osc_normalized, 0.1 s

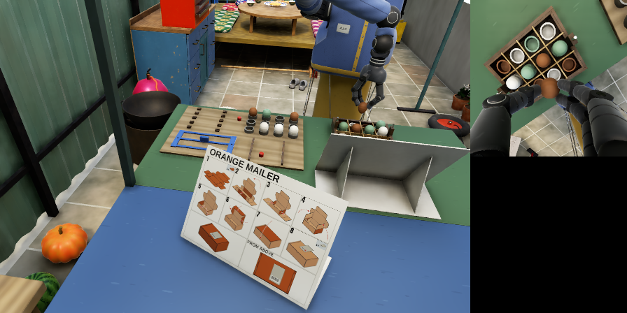R 535 154 979, 0 0 -100, -44 -90 0, 27, tips 0 -25 176, 15 25 178, -15 24 178. Base. Camera 1977 147 1604, -75 -32 -59, -42 91 3

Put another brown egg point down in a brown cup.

[-0.030, 0.063, -0.038, 0.000, 0.000, 0.000, 0.85, 0.000, 0.000, 0.000, 0.000, 0.000, 0.000, 0.000, 0.000, 0.000, 0.000, 0.000, 0.000]
